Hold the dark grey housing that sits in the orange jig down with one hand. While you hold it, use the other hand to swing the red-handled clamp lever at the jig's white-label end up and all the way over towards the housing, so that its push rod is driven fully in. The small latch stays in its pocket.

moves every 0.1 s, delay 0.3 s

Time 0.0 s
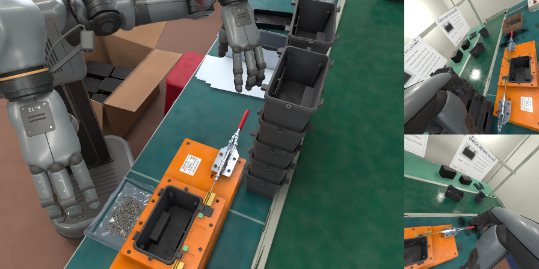C552 R454606316500600500537500407096t517487622i529606624m506607625r482607621e359584345 L517621394501600500464500593096t517513622i529394623m506393625r482393621e497633482

hold
Rt507504501i500503499m500501500
Rt537526501i501512494m500509498r500504499
Rt558556488i503527483m500525493r499513495
R500500500t551581468i504532476m500533487r497527485
Rt512588454i503524481m500530484r497530480
Rt483565462i501512489m500521484
Ri501505494m500512489
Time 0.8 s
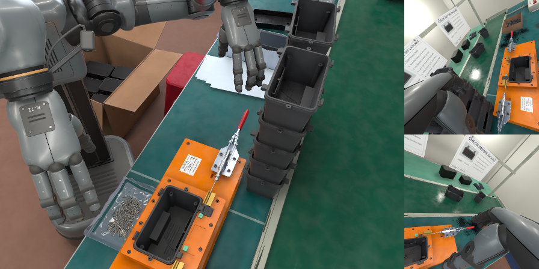C552 R454606316500600500537500407076t576537612i531628611m506631618r481621616e359584345 L517621394501600500464500593096t517513622i529394623m506393625r482393621e497633482

Ri500501498r499505495
Rt495504498
R503510504499497499500t497502500i500504496 L498505506500499501500
R508526509497492499500t498501500 L496514516500497503500
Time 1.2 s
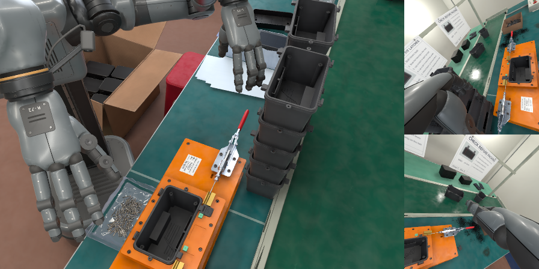C552 R454606316500600500537500407028t562601575i533638602m506652603r478641600e359584345 L518621394501600500464500593096t517513622i529394623m506393625r482393621e497633482

R511540512496489498500 L494522524500496504500
R513547515496486497500t500500499i500500499 L493527528501495505500e481529518
R513549515496485497500t500500499i500501499 L493529529501495506500e476521525
R513550515495484497500t500501500i500502497 L492530530501495506500e472520527
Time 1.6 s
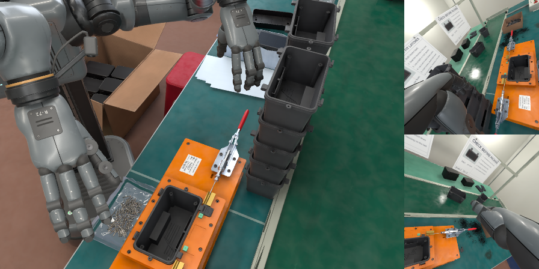C552 R456614319501600497544497410027t558603574i533641600m506653602r478644597e357589342 L516625398498600500461499592096t517513622i529394623m506393625r482393621e494641486

R512549514495484497500 L493530529501494506500e471520524
R511550513495483497500 L494531528501494506500e467514527
R511549512495483496500i500499500 L494532527501494507500e466512525
R509547511495483496500i500499500 L494533527501493507500e465516519
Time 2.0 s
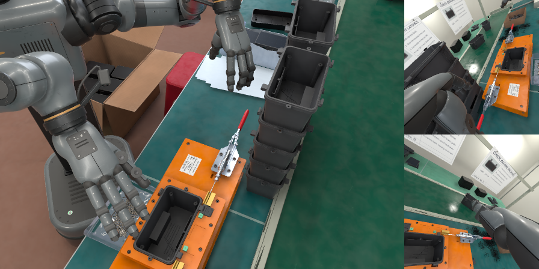C552 R463635325507599491564488424027t559603574i533642598m506653602r478644597e354599338 L513638411490599500454495589096t517513622i529394623m506393625r482393621e482651497

R507544509495483497500i500499500 L495534525500493507500e466517514
R506543508494483497500i501505494 L495535524501493508500
R506541507494483496500 L496535522501492509500
R504539505495483496500 L497535518501492508500
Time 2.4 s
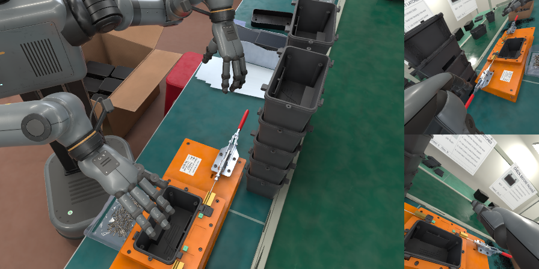C552 R467656330515598486580480444025t558604574i533638603m506653602r478644597e352609335 L511652423480598499446489583096t517513622i529394623m506393625r482393621e467658506

R502535504496485497500 L499532514501492507500
R501529502496487497500i500499500 L499529511501493507500
R501525501497489498500 L500525508501494506500
R501523500498493499500 L501522506500496504500
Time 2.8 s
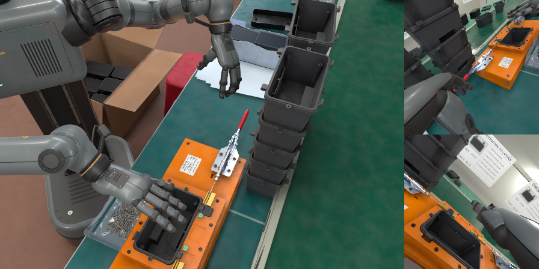C552 R470675333525595482591471471027t558604574i533641599m506653602r478644597e350619334 L509669433467594497437480575096t517513622i529394623m506393625r482393621e454662509

R501516500499496499500i501505494 L500514503500498502500
L500506501
R499500500
Ri500499500
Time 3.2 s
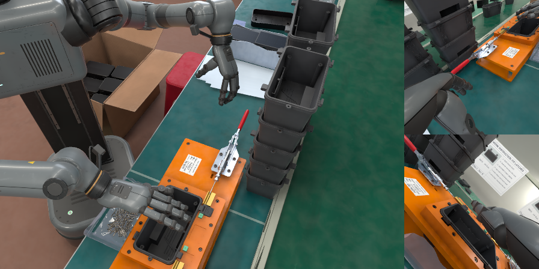C552 R471685333529594482593468484025t558604574i533638602m506653602r478644597e349624334 L509678435460592495434476571096t517513622i529394623m506393625r482393621e449664510

Ri500499500
Lt507496502i500497499m500499500
Ri501505494 Lt537474501i501488494m500491498r500496499
Lt558443488i503473483m500475493r499487495
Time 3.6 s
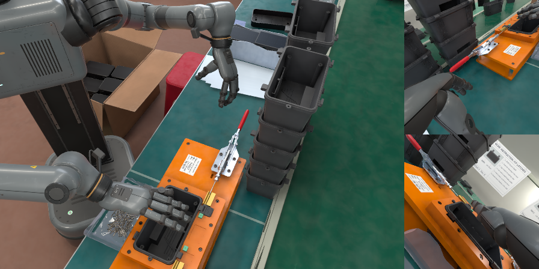C552 R471685333529594482593468484026t558604574i533639601m506653602r478644597e349624334 L509679435461592495434476571096t517513622i529394623m506393625r482393621e449664510

Lt551418467i504468476m500462483r497473485
Lt512412454i503476481m500470484r497470480
Lt483435462m500481485
Ri500499500 Li501495494m500491491
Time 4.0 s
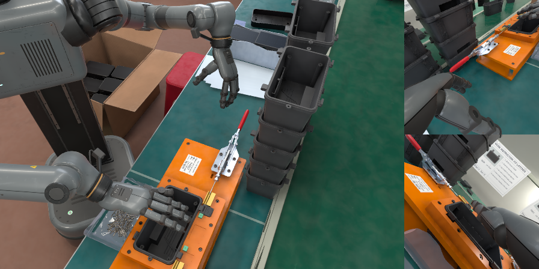C552 R471685333529594482593468484026t558604574i533640600m506653602r478644597e349624334 L509679435461592495434476571075t576462612i531372611m506368618r481379616e449664510

Li500499498r499495495
R500500500i500503496 Lt493496499
R500507500 L503505496i501495494m500499499
R500517500 L508514491t499499500
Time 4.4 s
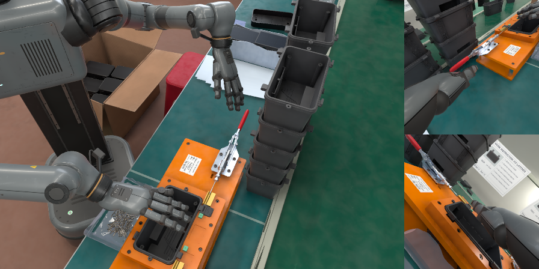C552 R471685333529594482593468484025t558604574i533638603m506653602r478644597e349624334 L509679435461592495434476571026t561398574i533362602m506348602r478358599e449664510

R500523500 L512520487t499500500
R500522500 L514520486
R500517501i500499500 L514518487t497499500i500500499
R499514501i500503496 L513516488t495498500i500498497
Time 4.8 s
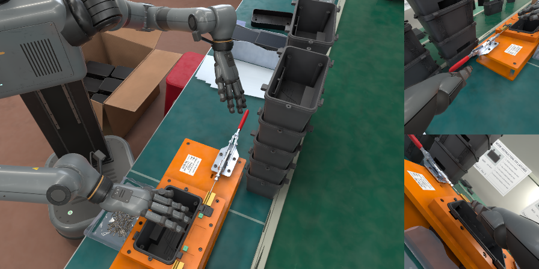C552 R471690333529594482593468484026t558604574i533640600m506653602r478644597e350627334 L511683433460592495434475571027t559397574i533360600m506347601r478355597e452665508

R499511500 L512509491500500500500t498499500i500500499
R499509500 L512498496t501500500i500496495
L509487501
Rt501499501m500495506 L505477503
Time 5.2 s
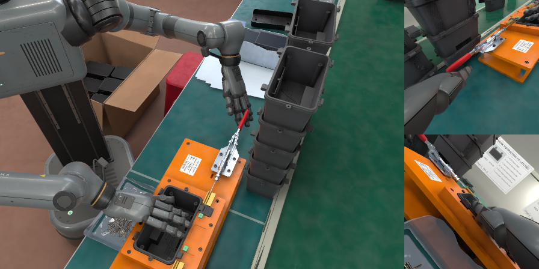C552 R471695334531593482592466483028t557604574i533639601m506657597r478644597e350631335 L518690427460592495434475571025t556396574i533361601m506347601r478355597e457666505

Ri500499500m500494507 L503468501499501499500t501500500
R499508500499500503500i500503496 L502462496498501499500i501495494
Rt502499500m500494507 L499461489497502500500t499500500i501495493
Rm500494508 L495463482497502500500i501495493
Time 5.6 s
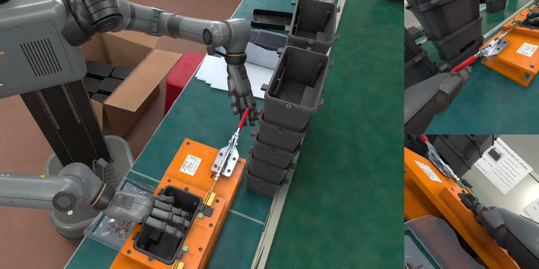C552 R471696334532593482592465483028t557604574i533640600m506656597r478644597e350631335 L520683428460592495434476571026t558397574i533361601m506347601r478355597e461664504

Rm500493508 L492468475498502500500i501496494
Rt504498500m500492509 L490474470498502500500i501496494
Rt503499500i500499500m500492509 L488481465497502500500i500497493
Ri500503496m500491510 L487489463497502500500
